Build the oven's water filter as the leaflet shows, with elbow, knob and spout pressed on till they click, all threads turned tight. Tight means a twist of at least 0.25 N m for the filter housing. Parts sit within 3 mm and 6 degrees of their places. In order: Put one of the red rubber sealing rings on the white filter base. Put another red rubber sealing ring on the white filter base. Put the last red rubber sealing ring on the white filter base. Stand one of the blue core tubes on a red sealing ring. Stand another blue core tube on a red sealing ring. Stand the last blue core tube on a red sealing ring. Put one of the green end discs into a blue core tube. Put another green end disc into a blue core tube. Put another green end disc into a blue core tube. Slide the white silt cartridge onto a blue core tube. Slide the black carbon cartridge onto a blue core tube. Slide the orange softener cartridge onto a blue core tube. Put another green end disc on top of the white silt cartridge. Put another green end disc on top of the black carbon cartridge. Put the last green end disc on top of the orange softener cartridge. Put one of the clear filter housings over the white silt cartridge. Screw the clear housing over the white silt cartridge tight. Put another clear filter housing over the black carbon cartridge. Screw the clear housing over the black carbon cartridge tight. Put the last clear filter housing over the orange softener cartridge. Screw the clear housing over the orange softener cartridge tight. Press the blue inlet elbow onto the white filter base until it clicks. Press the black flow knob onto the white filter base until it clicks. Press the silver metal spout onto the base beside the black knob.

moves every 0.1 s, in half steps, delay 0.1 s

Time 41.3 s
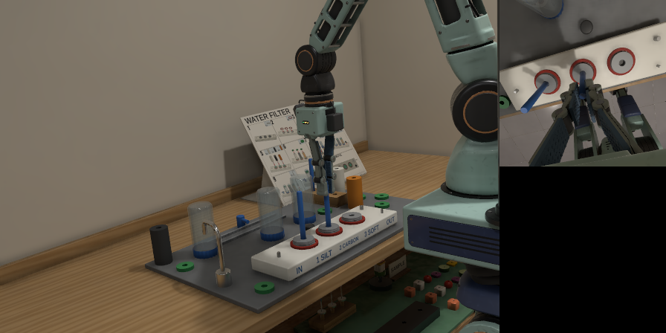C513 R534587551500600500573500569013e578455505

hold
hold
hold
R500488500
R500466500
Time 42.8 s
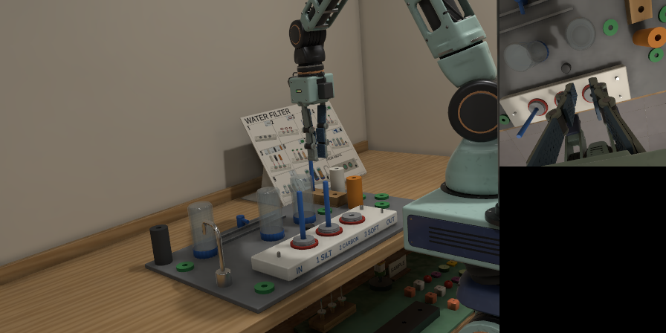C513 R534573588500600499573500569024e565463521

R500512620
R501512619
R500512618
R499510619
R501510610
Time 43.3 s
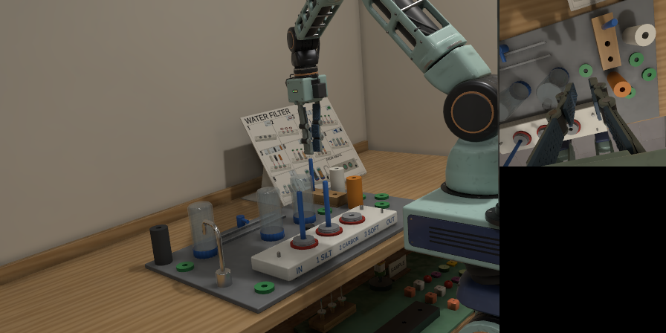C513 R534576621501600499573500569024e557480544

R499510598
R497506572
R499502550
R500502527
R499500510
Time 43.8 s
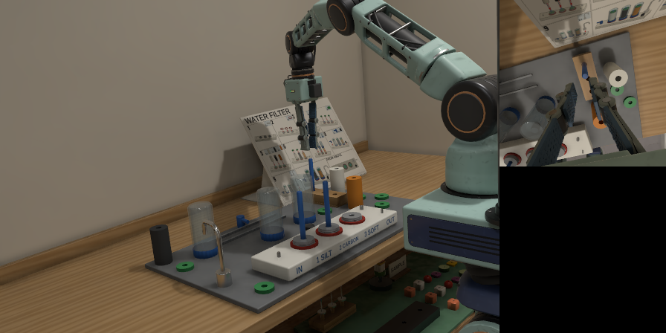C513 R534578641500600499573500569024e558494559

hold
hold
hold
R500522500
R500542500
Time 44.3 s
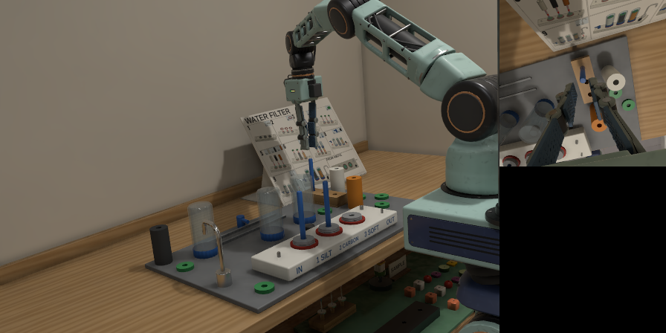C513 R534578642500600500573500569024e557495559

R500558500
R500558500
R500548500
R500532500
R500516500
